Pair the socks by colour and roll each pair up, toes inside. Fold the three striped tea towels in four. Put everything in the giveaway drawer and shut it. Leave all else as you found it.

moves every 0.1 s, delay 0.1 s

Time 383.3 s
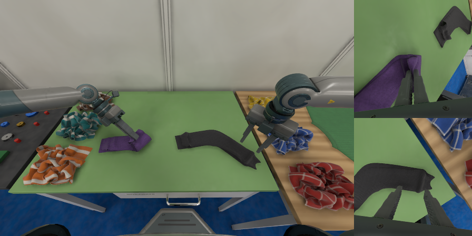C548 R577617322500600500572500431056e655534291 L454631339560576477572436473005e355554298 E500548

L492509505497495491500
L492509503497495492500
L494507502
L497503501499498497500
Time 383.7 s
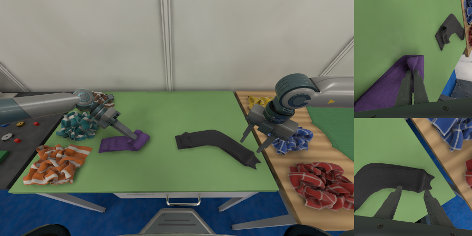C548 R577617322500600500572500431056e655534291 L452634341568570479567429479005e353559294 E500548

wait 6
L501500499
hold
hold
L503498498500500500510
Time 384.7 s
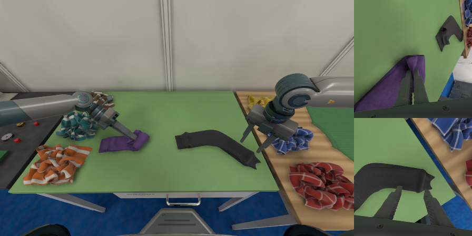C548 R577617322500600500572500431056e655534291 L451634341569569479566428479005e353559294 E500548

L505497497500500500515
L506496497
L505496498500499500508
L503496499
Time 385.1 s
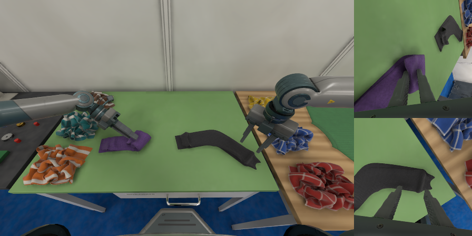C548 R577617322500600500572500431056e655534291 L453634340569569479566428480028e353559294 E500548

L501496499
L498496500500500501500
L495495500500500503500
L491495502501500504500
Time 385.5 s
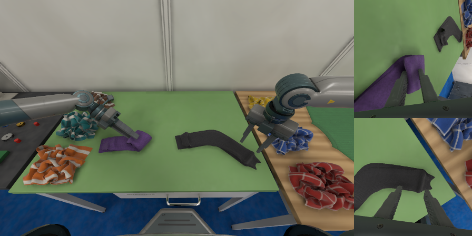C548 R577617322500600500572500431056e655534291 L453633341568570479567428480028e353558294 E500548

L487495503501500504500e498491498
L484495504501500504500e498490498
L483495504501500504500
L485495504502500504500
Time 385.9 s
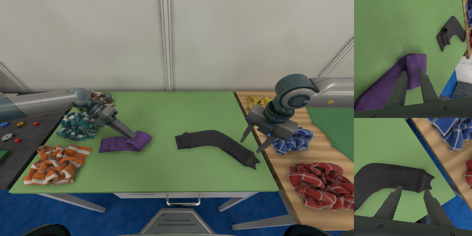C548 R577617322500600500572500431056e655534291 L448632342565573480570432479028e352556293 E500548

L489495503502500504506
L492494502503500508500
L495494501504500513513
L497494500505500518500
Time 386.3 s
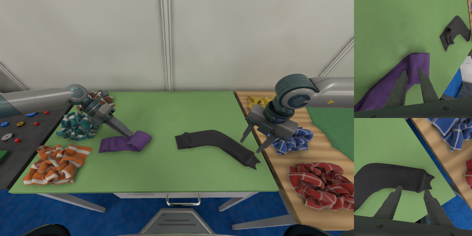C548 R577617322500600500572500431056e655534291 L445630343561577482574436478028e352554293 E500548

L499493500506500520519
L500492500507500520500
L502491500507500520507
L503490499507500520500e517473522
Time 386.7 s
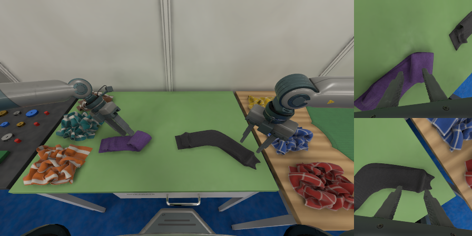C548 R577617322500600500572500431056e655534291 L445628343541590487587457474054e355546297 E500548

L505489498506500520506e522471526
L507488497506500520500
L509489497506500519500
L507491497505500513500
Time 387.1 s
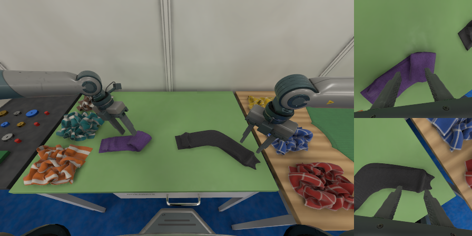C548 R577617322500600500572500431056e655534291 L447625342520598494594479472060e362537306 E500548

L504494498
hold
hold
hold
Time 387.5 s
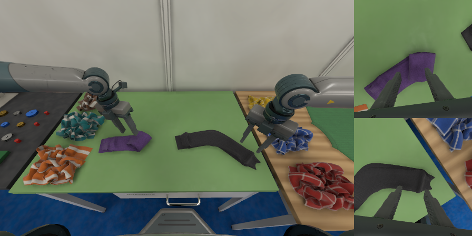C548 R577617322500600500572500431056e655534291 L448624342514599496595486472060e365534308 E500548

hold
L507502496502502505500
L514504494503504509497
L521506491505506513500
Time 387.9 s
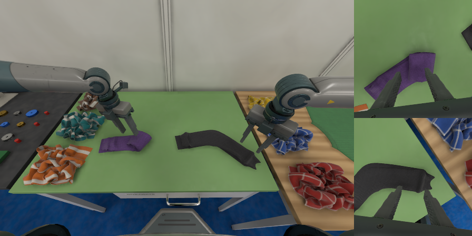C548 R577617322500600500572500431056e655534291 L449625341510599497595490470057e368533311 E500548

L523506491505507514500
L523507490506507514500
L523507490506507514497
L523506490506506514500e556490535
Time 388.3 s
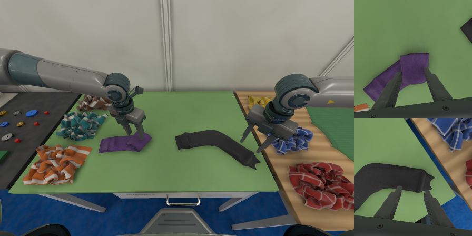C548 R577617322500600500572500431056e655534291 L456627339494600503593506463054e382530323 E500548

L522506491505506513500e556491532
L516504493504504509500
hold
hold
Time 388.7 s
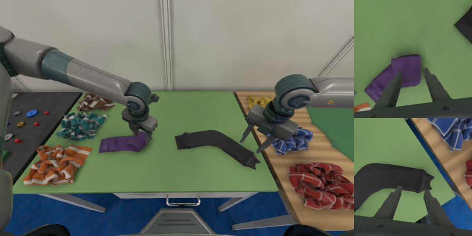C548 R577618322500600500572500431056e654534291 L462629336483598508589519459054e396528331 E500548

hold
L499499499
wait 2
L500503499
L500507499
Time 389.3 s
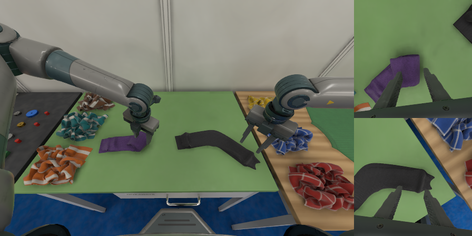C548 R577618322500600500572500431056e655534291 L462629336482598508589519459054e397528331 E500548

L499510499
L499510499500501500500
L499510499
L499510499
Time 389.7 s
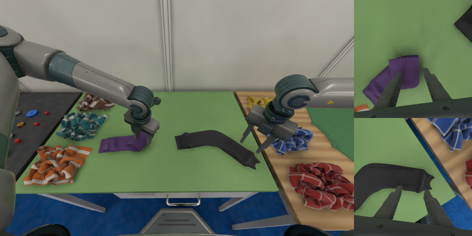C548 R577618322500600500572500431056e655534291 L462632336482598508589519458054e397530332 E500548

L499509499
L499508499
L500508499
L500508499
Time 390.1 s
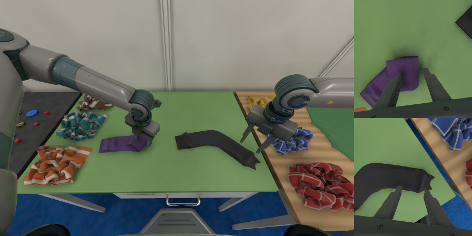C548 R577618322500600500572500431056e655534291 L462635336482598508589519458054e398532333 E500548

L500507499
L499507499
L499506499
L499506499
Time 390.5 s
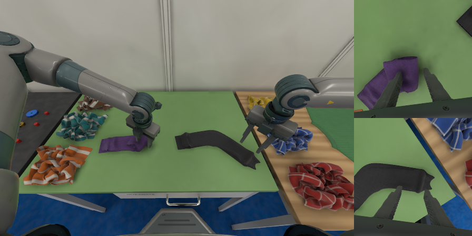C548 R577618322500600500572500431056e655534291 L462637336482598508589520458054e398534333 E500548

L499505499
L500505499
hold
hold
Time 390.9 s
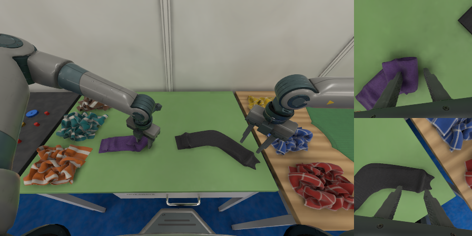C548 R577618322500600500572500431056e655534291 L462639336482598508588520458054e398536333 E500548

L499501499
L499501499
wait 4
L499502499
L499503499499499499500
hold
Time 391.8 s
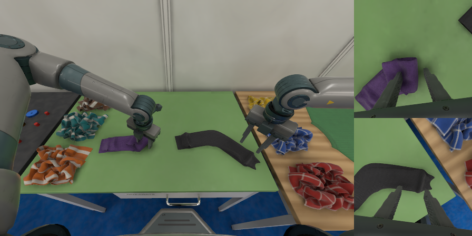C548 R577618322500600500572500431056e655534291 L462640337482598508588520458054e398536334 E500548

L498502499500499499490
L496502500501500501500
L494501501502500504481
L493501501503500507500
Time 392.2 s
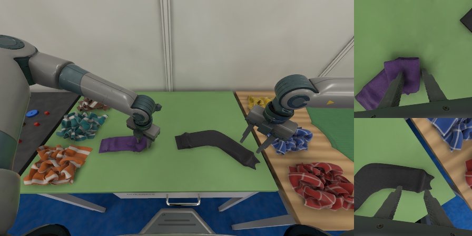C548 R577618322500600500572500431056e655534291 L462640337481598509588521458035e399536334 E500548

L493501501504500508490
L493500502504500507500
L492499502502500504490
L492499502501500502490
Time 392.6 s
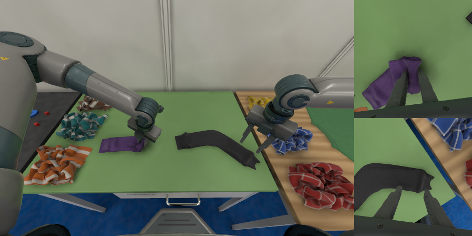C548 R577618322500600500572500431056e654534291 L460639338473595513586530459018e403535336 E500548

L492499502500500500491
L494499501500500500492
L496500500500500500494
L497501499500500500494
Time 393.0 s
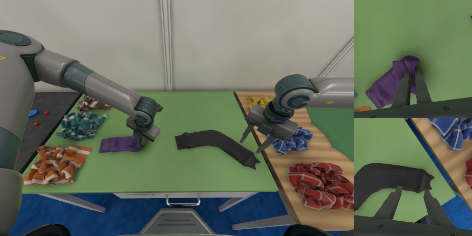C548 R577618322500600500572500431056e655534291 L458639338473595513586530459011e402534335 E500548

L498501499500500500494
L498501499500500500495
L498501499500500500495
L498501499500500500495
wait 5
L498498500498499496500
L498495500497498492500
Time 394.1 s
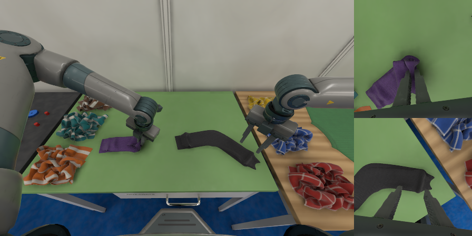C548 R577618322500600500572500431056e654534291 L458639338473596512586530459009e401534335 E500548

L497493500495497488500
L496492500495497487500
L495491500495497486500
L494490500495497487500
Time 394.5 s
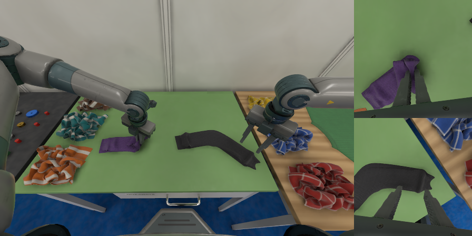C548 R577618322500600500572500431056e655534291 L457637339486599506591516461009e390535329 E500548

L493489500495495487500
L493488499495492486500
L492486499496490486500
L490485499496489486500
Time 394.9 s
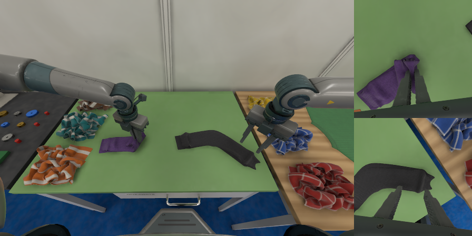C548 R577618322500600500572500431056e655534291 L455633339500600501595500467009e377536321 E500548

L489485499496488486500
L488486499496488486500
L488488499496488486500
L488491499497488486500
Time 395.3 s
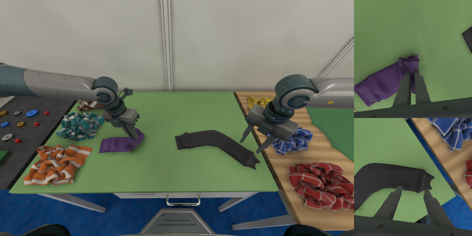C548 R577618322500600500572500431056e655534291 L452629339516599498597484480009e366538310 E500548

L488494499498487486500
L487497499499486485500
L487499499500485484500
L486500499500485484500
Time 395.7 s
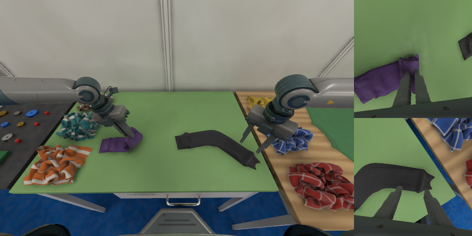C548 R577618322500600500572500431056e655534291 L448627339532595499595468495009e355542298 E500548

L486501498501484484500
L486501498501484484500
L487502498501484484500
L488502499501485484500
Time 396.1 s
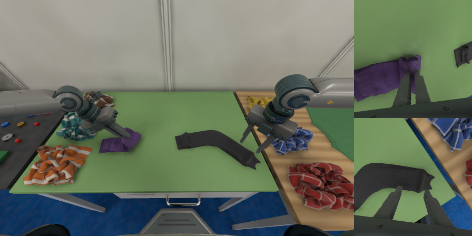C548 R577618322500600500572500431056e655534291 L444628338547588507587452510009e346548283 E500548

L489503499501486486500
L489504499502488488500
L490505499502489489500
L490506499503490490500
